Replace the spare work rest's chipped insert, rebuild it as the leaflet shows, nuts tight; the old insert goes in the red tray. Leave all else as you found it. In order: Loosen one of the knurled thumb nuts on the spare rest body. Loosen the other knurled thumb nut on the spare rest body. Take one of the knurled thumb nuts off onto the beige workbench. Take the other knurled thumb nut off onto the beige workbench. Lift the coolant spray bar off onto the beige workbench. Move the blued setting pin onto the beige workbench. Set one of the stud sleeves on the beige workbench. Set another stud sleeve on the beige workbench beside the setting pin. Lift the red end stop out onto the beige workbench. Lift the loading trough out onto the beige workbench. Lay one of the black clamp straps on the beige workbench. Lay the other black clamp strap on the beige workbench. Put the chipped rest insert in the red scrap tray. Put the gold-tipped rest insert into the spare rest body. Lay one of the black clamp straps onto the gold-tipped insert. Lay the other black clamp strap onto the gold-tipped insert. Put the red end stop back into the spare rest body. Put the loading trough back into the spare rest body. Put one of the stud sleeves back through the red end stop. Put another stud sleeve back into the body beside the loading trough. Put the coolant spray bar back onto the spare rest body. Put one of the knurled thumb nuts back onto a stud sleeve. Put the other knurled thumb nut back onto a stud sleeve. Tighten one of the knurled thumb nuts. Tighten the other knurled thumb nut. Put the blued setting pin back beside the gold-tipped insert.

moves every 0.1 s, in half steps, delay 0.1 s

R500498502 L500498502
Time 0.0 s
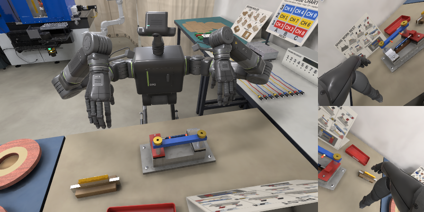C539 R454594361500600500506500400096t515488623i521606624m504606625r487607622l472604602e397595410 L557602397500600500494500600096t515512623i521394624m504394625r487393622l472396602e617600436

R500494504 L498494502
R498482504e497480508 L498484504e498488502
R498468506498500500500e495464514 L498470506498500500500e496476506
R498456506e495450520 L498458506e497466510
R498452506e497444520 L498450506e495458510
R498444504e499436520 L500444504e491452509
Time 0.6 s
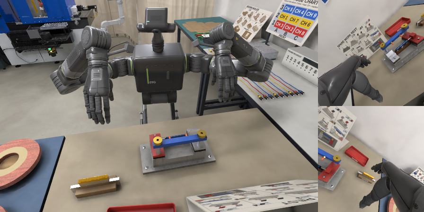C539 R454588362500600499506499400096t515488623i521606624m504606625r487607622l472604602e397589412 L557597397500600499494501600096t515512623i521394624m504394625r487393622l472396602e617596437

R500436502e503432518 L500436502e490450505
R500442500e503438516 L500442500e490452505
R500446500e501444514 L500448500e492454507
R500452500e501448514 L500452500e495456508
R500452502e501448512 L498452502e497456508
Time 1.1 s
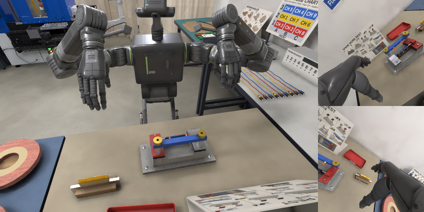C539 R454574362500600500506500400096t515488623i521606624m504606625r487607622l472604602e397572417 L557583398500600499494501600096t515512623i521394624m504394625r487393622l472396602e615584439

R500452502e501446512 L498450502e494456506
R498450502e501446512 L500450502e494456504
R498456500e501452510 L500454500e496460504
R498462500e501458508 L498462500e496466502
R500464502e500460506 L498464502e496466502
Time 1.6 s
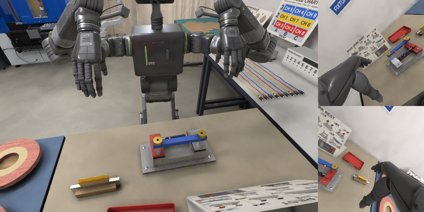C539 R454562362500600500506500400096t515488623i521606624m504606625r487607622l472604602e398559420 L557571397500600499494501600096t515512623i521394624m504394625r487393622l472396602e614573441

R500458502e500458506 L500460502e496464502
R500456502e500454506 L500456502e496460502
R500456502e500452506 L500454502e496460500
R498458500e500454506 L500456502e496460502
R498462500e500460504 L500462500e498464502
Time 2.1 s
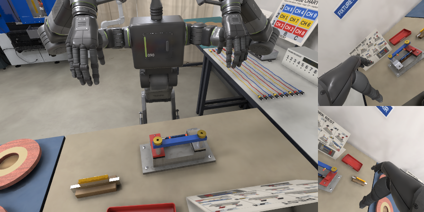C539 R455552361500600500506500400096t515488623i521606624m504606625r487607622l472604602e398548421 L557561397500600499494501600096t515512623i521394624m504394625r487393622l472396602e613563441

R498468502e498464502 L498468500e500468502
R500476502e496468502 L498476502e502472504
R500486502e496480502 L498486502500500500500
R498496502502500500500e498492502
hold
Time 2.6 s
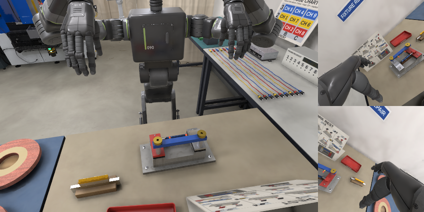C539 R454546361500600500506500400096t515488623i521606624m504606625r487607622l472604602e397539422 L557554397500600499494501600096t515512623i521394624m504394625r487393622l472396602e613556442

L500496504
R500496504
hold
B502499502
B512497509
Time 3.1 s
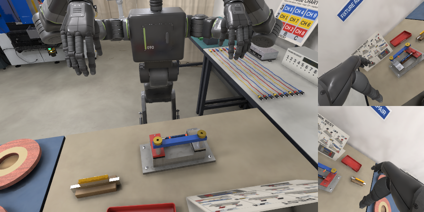C539 R454546361500600500506500400096t515488623i521606624m504606625r487607622l472604602e397539422 L557554397500600499494501600096t515512623i521394624m504394625r487393622l472396602e613556442

B526495520
B537493529
B541492532
B537492528
B526494519
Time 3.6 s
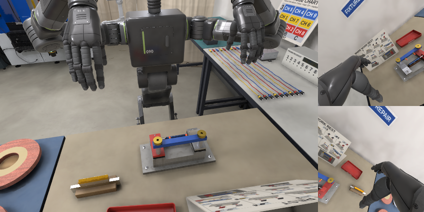C539 R464546341500600501515501401096t515488623i521606624m504606625r487607622l472604602e401539401 L563555386500600500485500599096t515512623i521394624m504394625r487393622l472396602e615556437

B510498508
hold
L501490524498500500500
hold
hold
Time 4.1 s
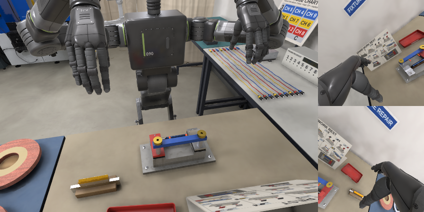C539 R467544340500600499517499401096t515488623i521606624m504606625r487607622l472604602e403539392 L565553386500600499483501599096t515512623i521394624m504394625r487393622l472396602e616555435

hold
hold
hold
hold
hold
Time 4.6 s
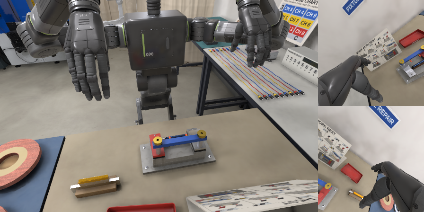C539 R467546336500600501517501401096t515488623i521606624m504606625r487607622l472604602e403539391 L565554383500600500483500599096t515512623i521394624m504394625r487393622l472396602e616556434

hold
E502503
E512517
E525536
E533546
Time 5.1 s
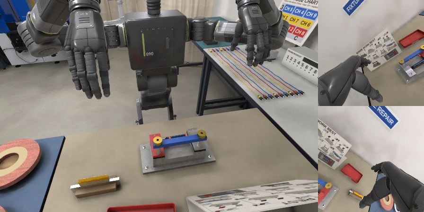C539 R467546337500600501517501401096t515488623i521606624m504606625r487607622l472604602e403539391 L565554384500600500483500599096t515512623i521394624m504394625r487393622l472396602e616556435

E527538
hold
hold
hold
hold
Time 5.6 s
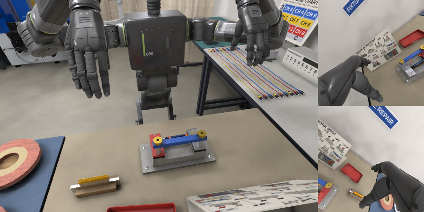C539 R467546337500600500517500401096t515488623i521606624m504606625r487607622l472604602e403539391 L565554384500600500483500599096t515512623i521394624m504394625r487393622l472396602e616556435

hold
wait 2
R502498502
R506502503501500496500
R516506503503500492500
R524512504504502489500e502502498
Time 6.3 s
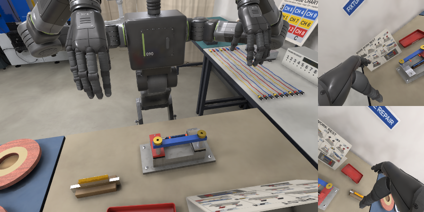C539 R468546337501600501517501401096t515488623i521606624m504606625r487607622l472604602e404539391 L565554384500600500483500599096t515512623i521394624m504394625r487393622l472396602e616556435

R536516504507502485500e504498499
R544520506508502479500e502502498
R553524509511504473500e507502495
R561528511515506470500e507506495
R571532515520508465500e509508494
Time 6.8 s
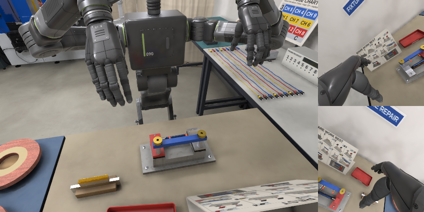C539 R480551338518598508515505401096t515488623i521606624m504606625r487607622l472604602e404540391 L565554384500600500483500599096t515512623i521394624m504394625r487393622l472396602e616556435

R576534520525510462500e509510494
R583534525530512459500e509510494
R587532528536516456500e509510494
R586532530543520453500e509510494
R586532530550526450500e509512494
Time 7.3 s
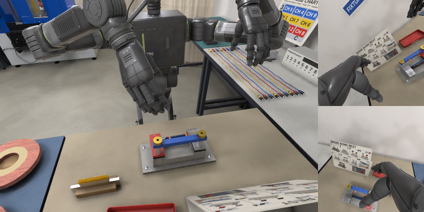C539 R502560344552581528510527404096t515488623i521606624m504606625r487607622l472604602e407542389 L565554384500600500483500599096t515512623i521394624m504394625r487393622l472396602e616556434

R584530529556530447500e512514492
R583526527564534446500e512514492
R576524520574540448500e514512492
R569524510580546449500e516516491
R559526500588550451500e516518491
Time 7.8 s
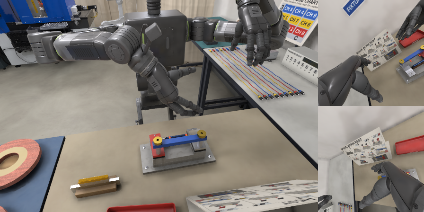C539 R525565350589529537506571430096t515488623i521606624m504606625r487607622l472604602e410545387 L565554384500600500483500599096t515512623i521394624m504394625r487393622l472396602e616556435

R551530489594554452500e514518492
R539538474599560455500e518518491
R525542464601564455500e516514493
R512540457604568453500
R502526456602568453500
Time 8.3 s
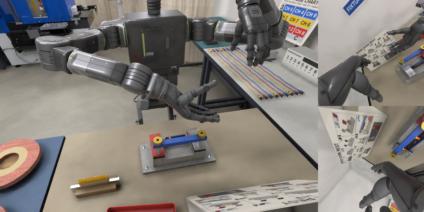C539 R536572342596475485525597499096t515488623i521606624m504606625r487607622l472604602e414549385 L565554384500600500483500599096t515512623i521394624m504394625r487393622l472396602e616556435

R496508457600566449500
R490484464595564444500
R485468471592560439500
R481458480588558436500e508472503
R474458487589558433500e509462506
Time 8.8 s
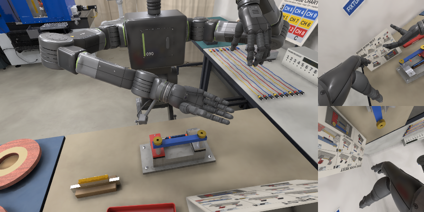C539 R533571329554481418577550539096t515488623i521606624m504606625r487607622l472604602e417547384 L565554384500600500483500599096t515512623i521394624m504394625r487393622l472396602e616556435

R469466492585556432500e507460507
R465478492584558430500e511466506
R459486489582562429500e515470505
R456494482580568427500e520472503
R454502476576574426500e524480500
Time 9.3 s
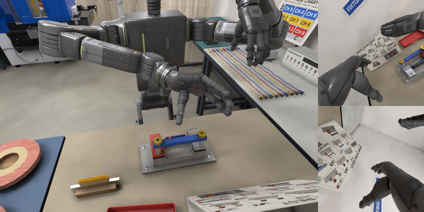C539 R523567326509532406597475500096t515488623i521606624m504606625r487607622l472604602e420538386 L565554384500600500483500599096t515512623i521394624m504394625r487393622l472396602e616556435

R456508474572578423500e533486498
R457518480570582425500e538496494
R459528491563582430500e537494496
R459540503558584437500e537496496
R463544514550582446500e540502495
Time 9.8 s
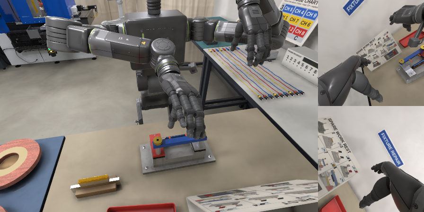C539 R511575322493582444540451423096t515488623i521606624m504606625r487607622l472604602e427535385 L565554384500600500483500599096t515512623i521394624m504394625r487393622l472396602e616556435

R465546524545578455500e535502496
R466546531539574462500e533504496
R467542535532572469500e533506496
R469538537529570477500e533508496
R473532540523564484500e531506497
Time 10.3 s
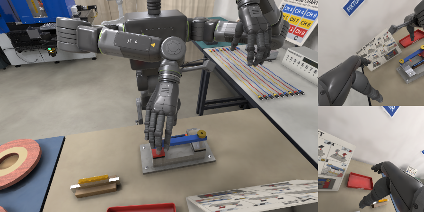C539 R503587330500598479466480408096t515488623i521606624m504606625r487607622l472604602e434536384 L565554384500600500483500599096t515512623i521394624m504394625r487393622l472396602e616556435

R477526541520560489500e529504499
R477522541517556493500e525506498
R479516539513550494500e520504500
R481512537511544498500e518506499
R484508534510538500500e520504500
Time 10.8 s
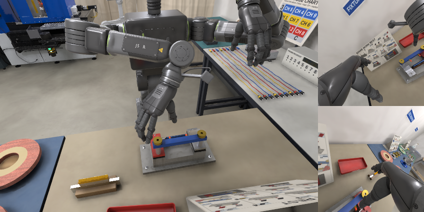C539 R498593341503600493425498434096t515488623i521606624m504606625r487607622l472604602e440537384 L565554384500600500483500599096t515512623i521394624m504394625r487393622l472396602e616556435

R487506530510532502500
R488504524506526501500
R490500521506522503500
R493498517504516503500
R494498513502510500500
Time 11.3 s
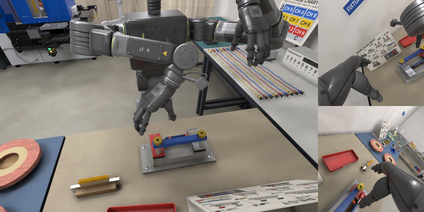C539 R496595347500600499411500455096t515488623i521606624m504606625r487607622l472604602e444538384 L565554384500600500483500599096t515512623i521394624m504394625r487393622l472396602e616556435

hold
hold
hold
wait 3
R495496503
hold
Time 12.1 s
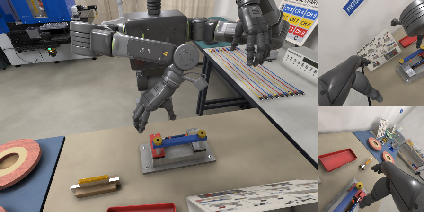C539 R495595348500600500409500458096t515488623i521606624m504606625r487607622l472604602e444538384 L565554384500600500483500599096t515512623i521394624m504394625r487393622l472396602e616556434

hold
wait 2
Li501500500r500507501l500501500
Li502500500m501500500r500533498l502518507
Lm502500500r502561474l505549500
Li502500500r502554453l507562474
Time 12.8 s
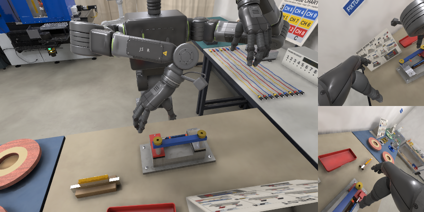C539 R495595349500600500409500458096t515488623i521606624m504606625r487607622l472604602e444538384 L565554384500600500483500599096t515512623i523395624m505394625r487417622l473407607e616556435

Lr504529453l505542454
hold
Ll501500481
Lr500500494l501500493
hold
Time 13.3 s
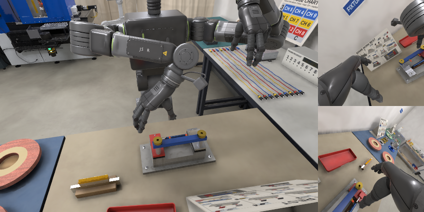C539 R495595349500600500409500458096t515488623i521606624m504606625r487607622l472604602e444538384 L565554384500600500483500599096t515512623i524395624m506394625r490460570l479461562e616556435

Ri501500500r500493501l500499501 Lr500500498
Ri502500500m501500500r500467498l502482507 Lr500500499
Rm502500500r502439474l505451500
Ri502500500r502446453l507438474
Rr504471452l505458454
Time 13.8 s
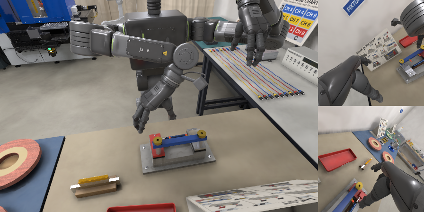C539 R495595349500600500409500458096t515488623i523606624m505606625r487555608l474567608e444538384 L565554384500600500483500599096t515512623i524395624m506394625r490460566l479461560e616556435

Rl503487461
Rr500499492l501500483
Rr500500495l501500494
R498506502t500505501i500492501m500495500l500499496e508494501 Lt500495501i500508501m500505500
R498522502t500510501i500486501m500489500l500500497e512492502 Lt500490501i500514501m500511500
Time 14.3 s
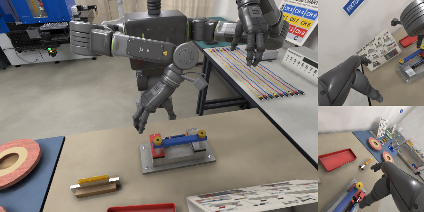C539 R495595349500600500409500458096t515488623i524605624m506606625r490540568l479539561e444538384 L565554384500600500483500599096t515512623i524395624m506394625r490460566l479461560e616556435

R498536502500502500500t500511501i500486500m500488500e512496502 Lt500489501i500514500m500512500
R495542503t500513500i500489500m500488500 Lt500487500i500511500m500512500
R496534501t500513500i500488500m500488500 Lt500488500i500512500m500512500
R496518501t500512500i500487500m500488500 Lt500488500i500513500m500512500
Rt500512500i500495500m500488500 L492502499500508500500t500488500i500505500m500512500e505500507
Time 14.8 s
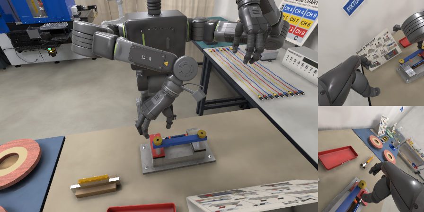C539 R495603349500600500409500459063t515507624i524583625m506587625r490540566l479539559e445539384 L565554384500600500483500599064t515493624i524417625m506413625r490460566l479461560e616556434

Rt500504500i500496500m500495500 L483512491500526500500t500496500i500504500m501505500e513500519
Rt500503500m500495500 L473524479500550500500t500497500m501505500e516500525
Rt500503500 L459538466500576500500t500497500e511518516
Rt500508499i499496499m500495499r500501499 L450548459500592500500t500493499i499504499m500504499e499536496
Rt500501500i500499500m501499500r500501500 L447552454500598502500t500499500i500501500m500501500
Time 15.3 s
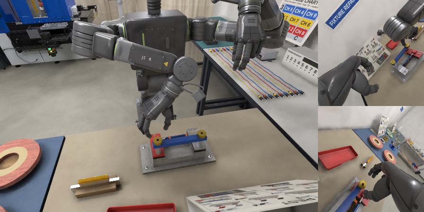C539 R495603349500600500409500458046t515516624i524577625m506577625r490540566l479539559e445539384 L560560379501600500523500597046t515484624i524423625m507423625r490460566l479461560e618556438

Rt499500500 L445548454500600502500t500499500
Rt500498500 L445550454498600502500t500501500
L447550456498598502500
L449552456498598502500
L449558456500598502500
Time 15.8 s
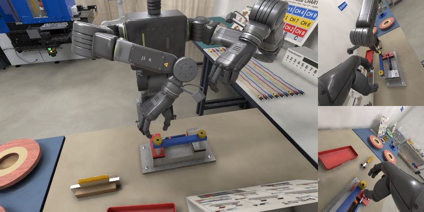C539 R495604348500600500409500458044t515517624i524576625m507576625r490541566l479539559e445539383 L547574367500600500589500546044t515483624i524424625m507424625r490460566l479461560e610567427

L449570456500596500500
L452586461498588500500
L461602469498572500500
L475596481498548500500
L487574492498526500500
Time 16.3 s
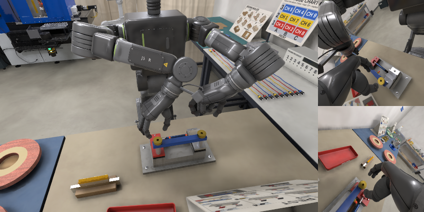C539 R495604348500600500409500458044t515517624i524576625m507576625r490541566l479539559e445539384 L536595356500600501597500474044t515483624i524424625m507424625r490460566l479461560e589574411

L494544499
L500518502
hold
hold
hold
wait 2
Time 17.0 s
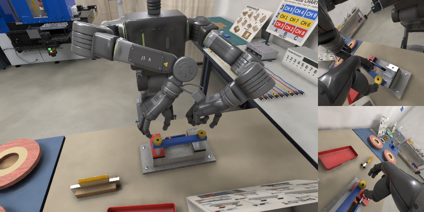C539 R495604348500600500409500458044t515517624i524576625m507576625r490541566l479539559e445539384 L535604356500600500595500467044t515483624i524424625m507424625r490460566l479461560e586578411

L497494504
hold
hold
hold
R500514502t500502500i500498500m500498500 L500514500t500498500i500502500m500502500e502500500
R500530500500498502500t500504500 L500532498t500496500
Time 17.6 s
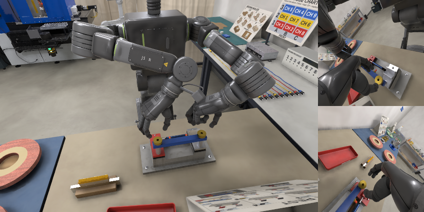C539 R495604348500600500409500458044t515517624i524576625m507576625r490541566l479539559e445539384 L535603356500600500595500468044t515483624i524424625m507424625r490460566l479461560e586578410

R500544500t500511499i499495499m499495499r500500498l500500498 L500544498t500490499i499505499m499505499r500499498l500499498
R502544500t500501500i500499500m500499500r500499500l501500500 L500546498t500499500i500501500m500501500r500499500l500499500
R500540502l500500501 L500540500498502500500l500500501
R498530502r500500501l500500501 L498530502r500500501
R497516504i500501500m500501500 L497516504i500499500
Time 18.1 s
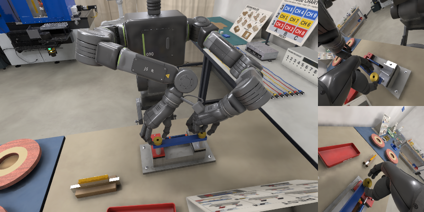C539 R495613348499600500409499458036t515522624i524573625m507573625r490540566l479539559e447545382 L535613355500600500594500467037t515478624i524427625m506427625r490459566l479461559e586582412

hold
hold
Rt500502500i500497500m500497500 Lt500498500i500503500m500503500
Rt500508500i500495500m500495500 Lt500493500i500505500m500505500
Rt500504500m500495500 Lt500496500m500505500
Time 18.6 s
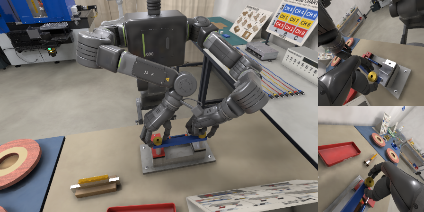C539 R495616348499600500409499458038t515520624i524573625m507573625r490540566l479539560e447546382 L535616355500600499594500467038t515480624i524427625m507427625r490460566l479461560e586583412

Rt500503500i500495500m500495500 Lt500497500i500505500m500505500
Rt500498500i500495500m500495500 Lt500502500i500505500m500505500
Rt500499500i500500499m499500500 Lt500498500i500501500m500501500
Rt500508499i499497499m500497499r500500499l500500499 Lt501489498i499503499m499504498r500500498l500500498
Rt501517496i499494498m500494497r500500497l501500497 Lt501481495i499507497m499507496r500500497l501500497
